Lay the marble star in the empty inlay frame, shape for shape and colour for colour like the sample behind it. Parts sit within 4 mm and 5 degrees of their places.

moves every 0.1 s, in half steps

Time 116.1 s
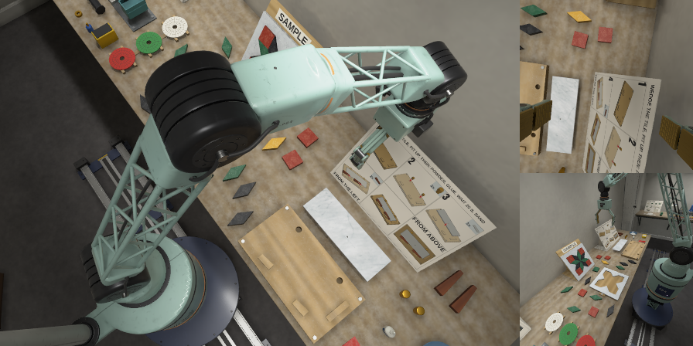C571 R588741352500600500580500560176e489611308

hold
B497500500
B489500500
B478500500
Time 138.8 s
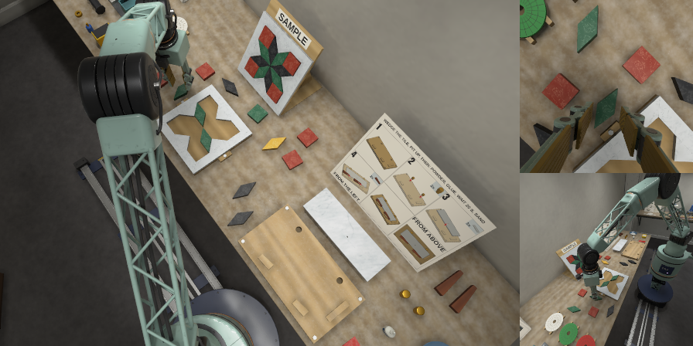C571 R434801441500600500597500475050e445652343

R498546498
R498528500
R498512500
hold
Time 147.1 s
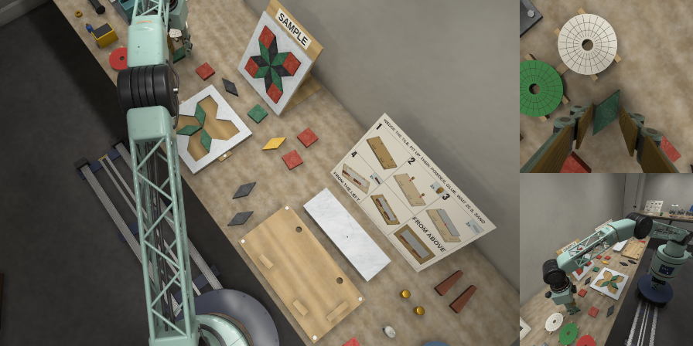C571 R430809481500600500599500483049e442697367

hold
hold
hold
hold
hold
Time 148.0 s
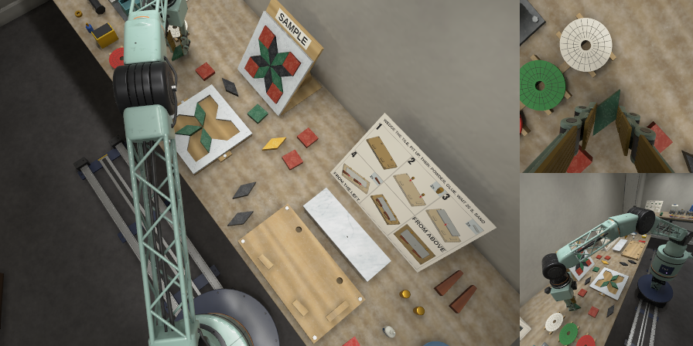C571 R432801478500600500598500478036e443690365

R539456420498524500500
R545478409498526500500
R548494404498524500500
R548496406496524499500
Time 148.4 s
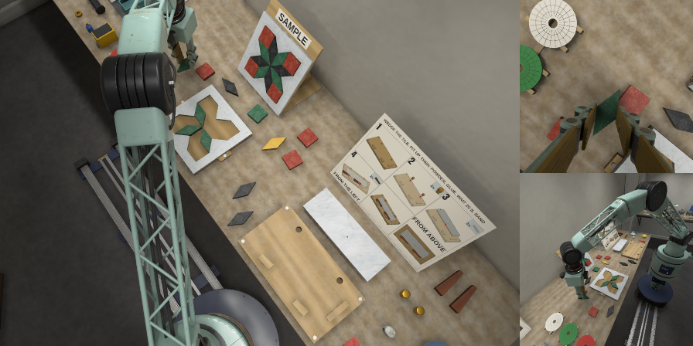C571 R441796459500600503592501461036e448665352

R546496405494524499500
R546498405494524499500
R548498406494524499500
R548498406494524499500
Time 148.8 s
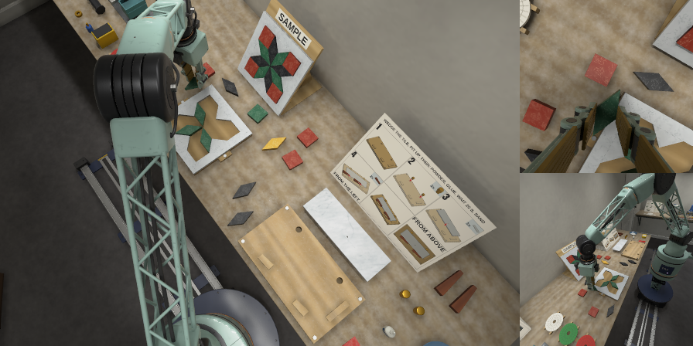C571 R450796439500600502584501445036e453648340

R547500408494524499500
R547498408496524499500
R547498408496524499500
R545500407496524501500
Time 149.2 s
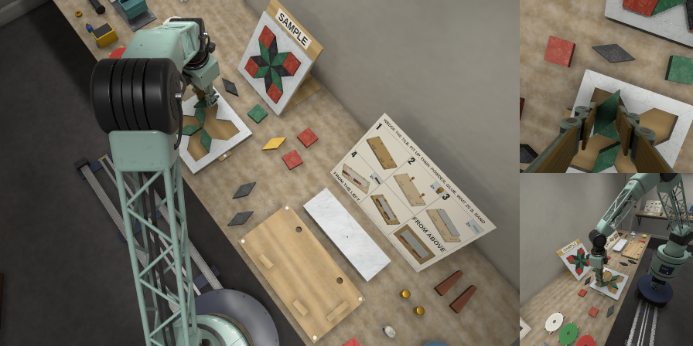C571 R460796419500600502573502431036e459636329

R545506409494524499500
R541514419494524499500
R528520444494520499500
R515522475496514499500
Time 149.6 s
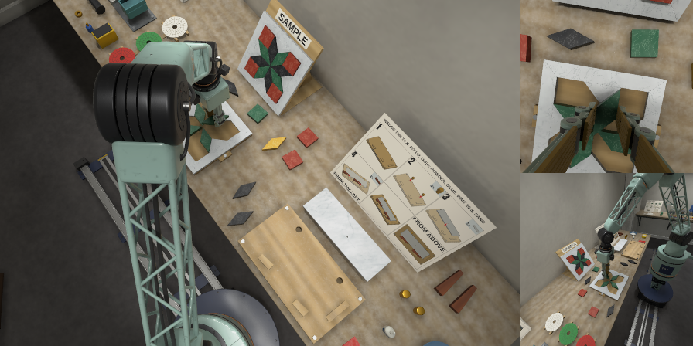C571 R467799405499600501561502421036e464630322

R504514493
hold
hold
hold
R500502502500502500500
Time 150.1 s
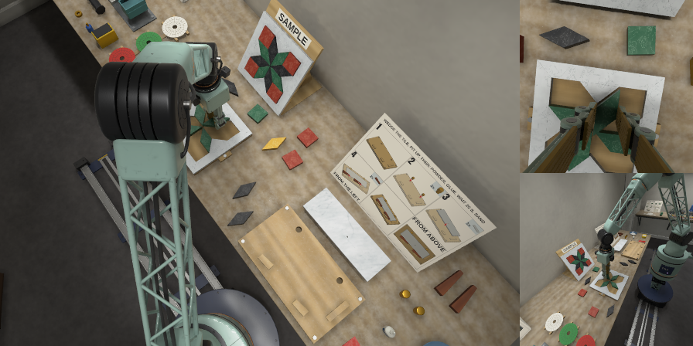C571 R467801404500600500560500420036e464630323

R502506502
R502508502
R500508500
R498510500
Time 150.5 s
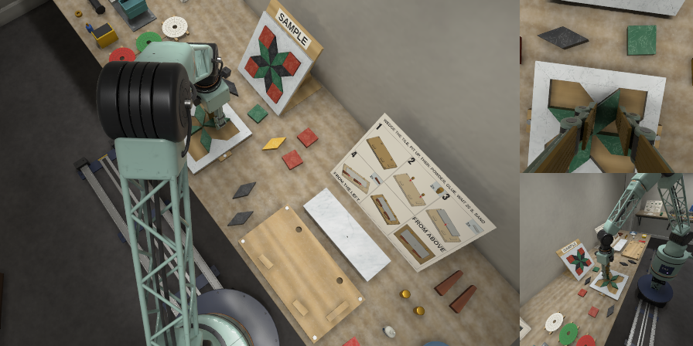C571 R468802404500600500559500419036e464631324

R500512500
R502516500
R502516500
R502512500
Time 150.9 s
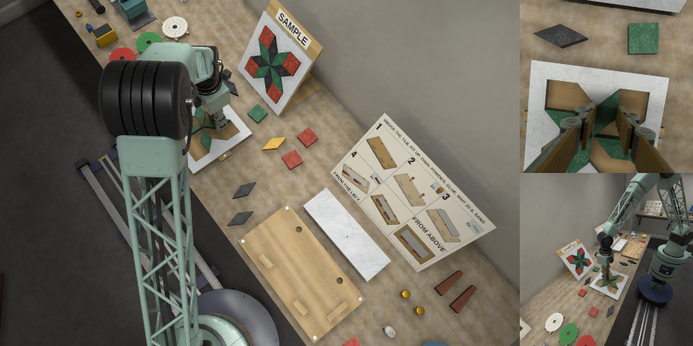C571 R468805405500600500559500419036e464633326

hold
hold
R500500502500498500500
hold
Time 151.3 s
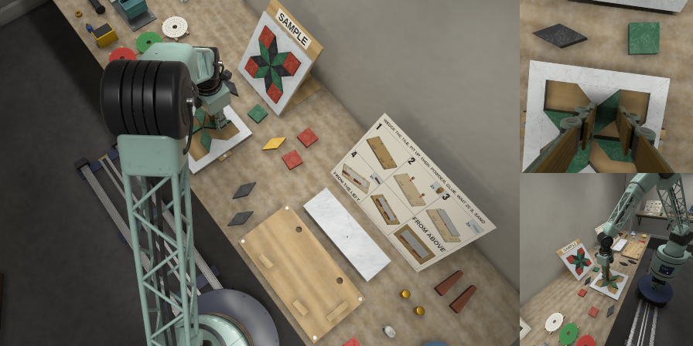C571 R468806405500600500559500419036e464633326

R500500500
R500500500500500500514
R500500500500500500510
hold
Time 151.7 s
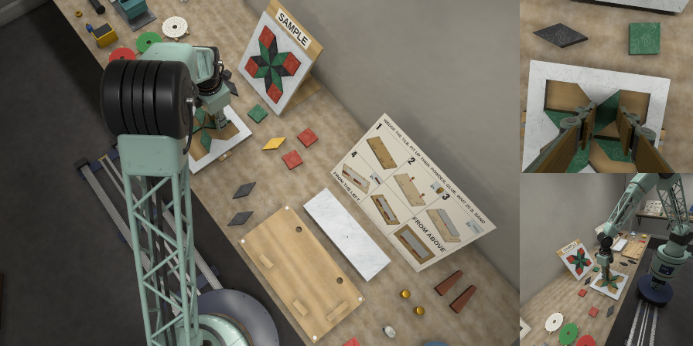C571 R468806405500600500560500420042e464633326

hold
hold
hold
R500480502
R498460508500500500519
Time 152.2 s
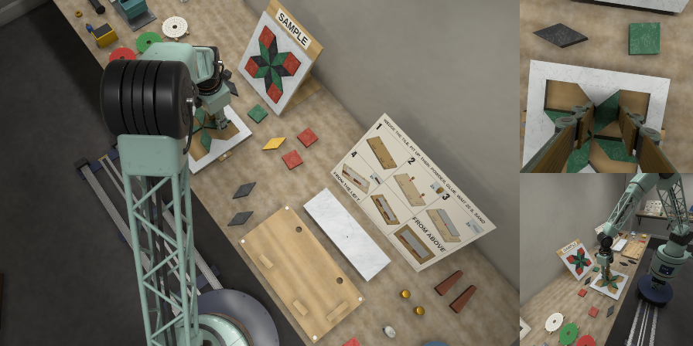C571 R468805405500600500560500420047e464633325

R490452537
R481462572
R477482595498498500500
R475494601
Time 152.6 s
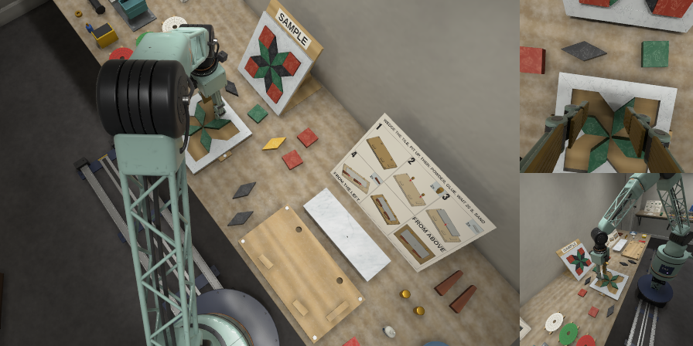C571 R465796417500600499560499420066e462635328

R476504607502498500500
R475504605
R475506605504498501500
R475508605
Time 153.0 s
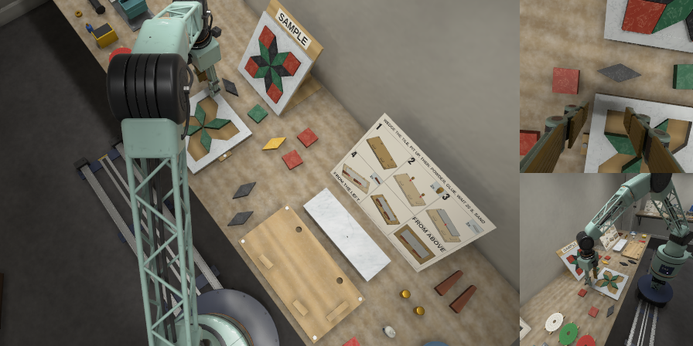C571 R460796439500600498561499421066e459649341

R475510605504498501500
R476512599
R483520576504498501500
R488526549
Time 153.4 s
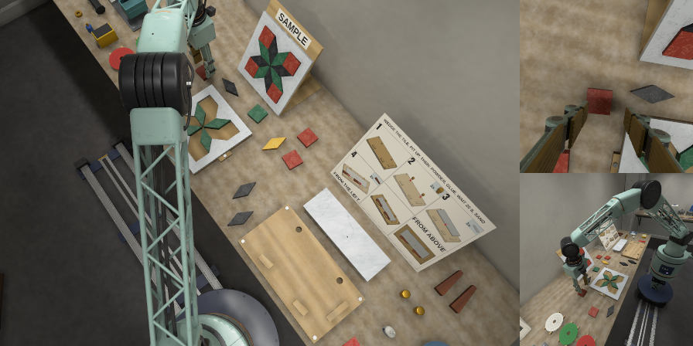C571 R455798458500600497562498422066e457665353

R495518524
R498508508
hold
hold
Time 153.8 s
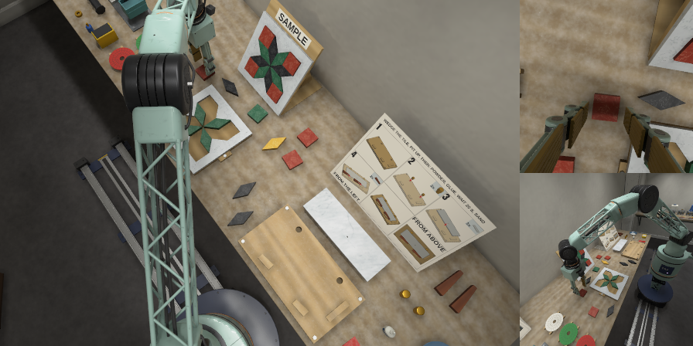C571 R455800461500600499562499422066e456668354

R500524500502498500500
R498542500
R498546500
R500526500
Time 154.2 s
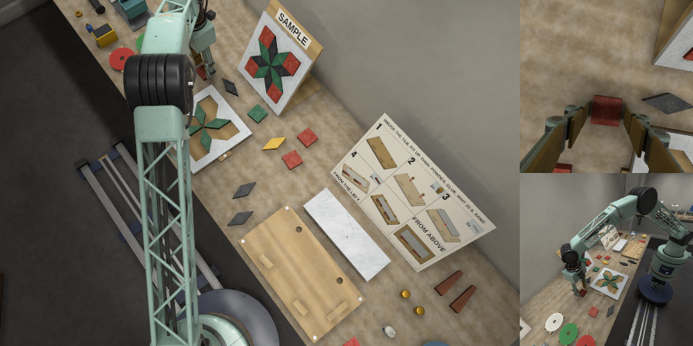C571 R454807461500600499563500422066e456670356

R500510500
hold
R500500500
R500498500500500500478
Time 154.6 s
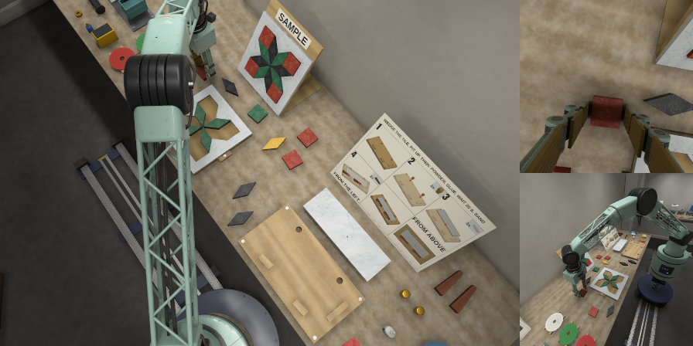C571 R454809461500600500563500422066e456671356

hold
R500500500
hold
hold
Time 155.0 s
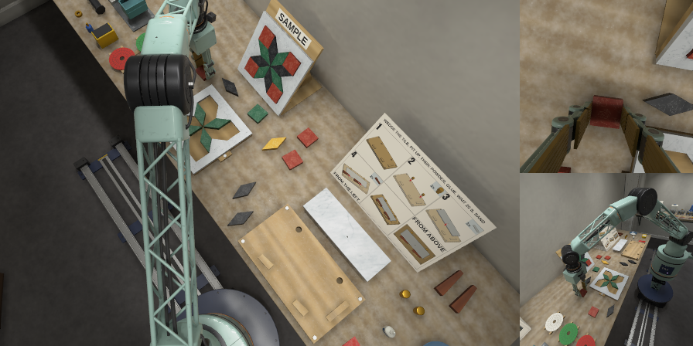C571 R454808461500600500563500422053e456671356

hold
hold
hold
R500480500
R501460496
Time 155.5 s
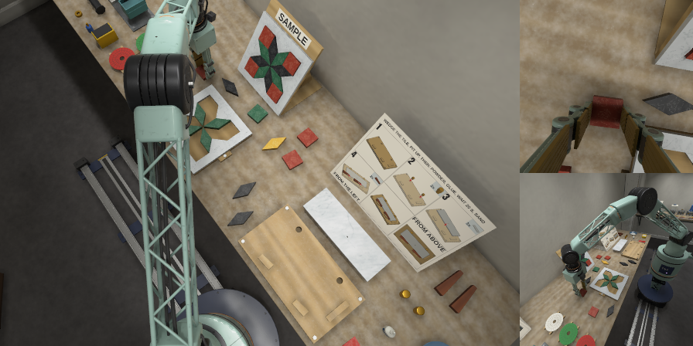C571 R454806461500600500563500422053e456670355

R503440476
R506442450500502500500
R509458426
R511478415498502500500
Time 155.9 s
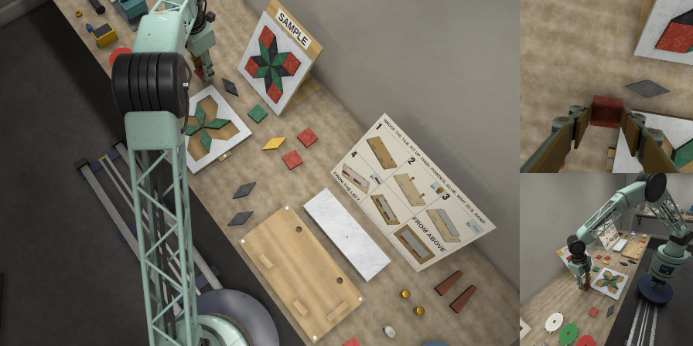C571 R456796450500600502562502422053e457656347

R510494408496504499500
R511500406
R510506408
R511514415494502501500
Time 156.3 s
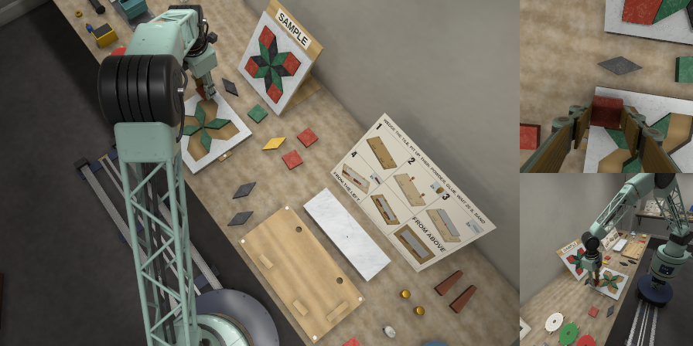C571 R458797431500600502561502421053e458643335

R508518440
R504520472496502499500
R502516492
hold
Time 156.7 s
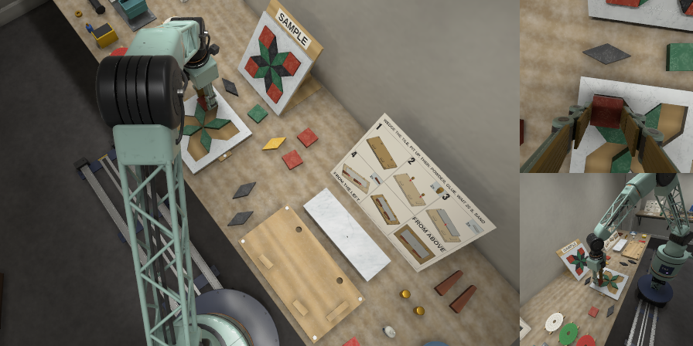C571 R459801425500600500560500420053e459641333

hold
hold
R500502500
R500504500
R500506500
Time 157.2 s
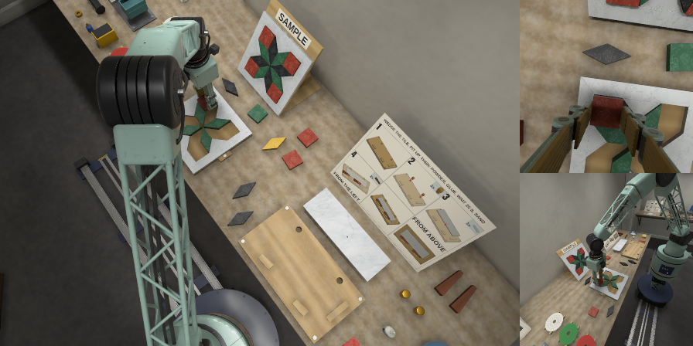C571 R459801425500600500560500420053e459641334

R500508498
R500510498
R500512498
R500514502
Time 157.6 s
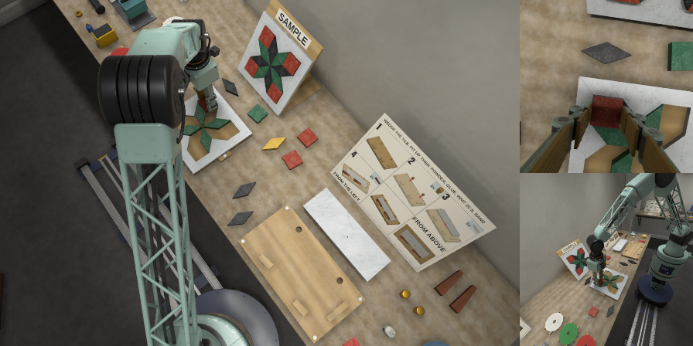C571 R459803424500600500560500420053e459642335

R500516502
R500512502
hold
hold
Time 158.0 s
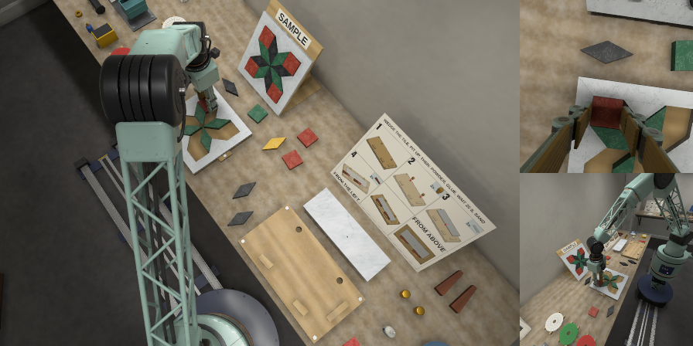C571 R459805425500600500560500420053e459643336

hold
hold
R500500500500500500514
R500500500500500500510
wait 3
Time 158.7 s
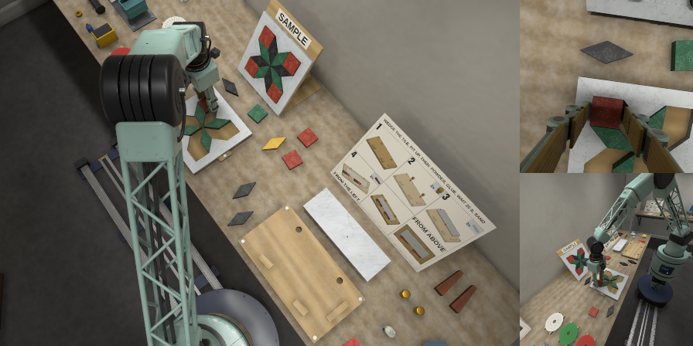C571 R459805425500600500560500420063e459643336

hold
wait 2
R498480502
R493462505500500500503
R468452518500498500500
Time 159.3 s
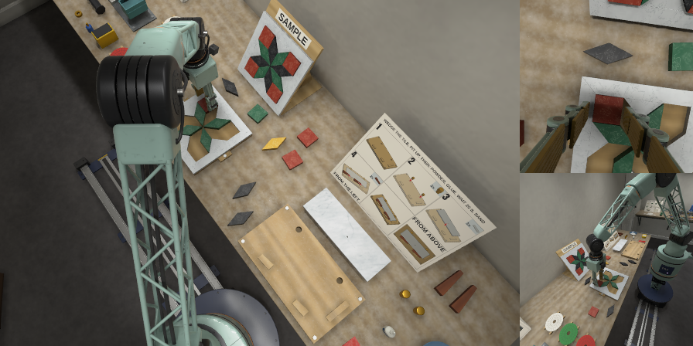C571 R457800425500600500560500420065e458641334

R440464535
R421480547500496500500
R417492548500494500500
R414502550500494500500
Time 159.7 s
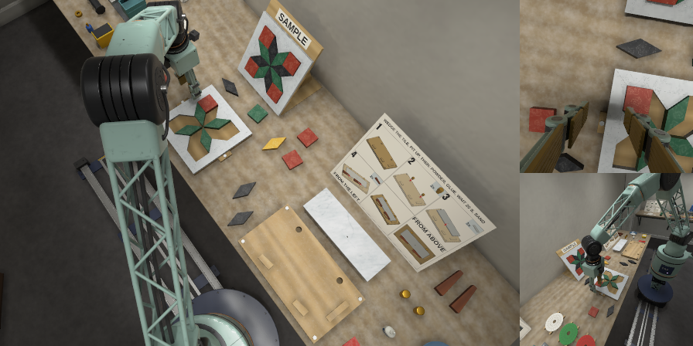C571 R442796435500600500562499422066e450644337

R412504552500494500500
R414504552
R414504550502496502500
R416506550504494503500
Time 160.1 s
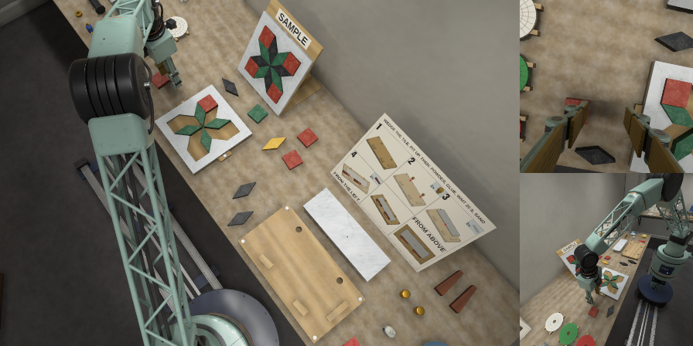C571 R424797445501600499565498424066e440654343

R419512549504494503500
R438520536
R460524525504498503500
R482516511504498503500
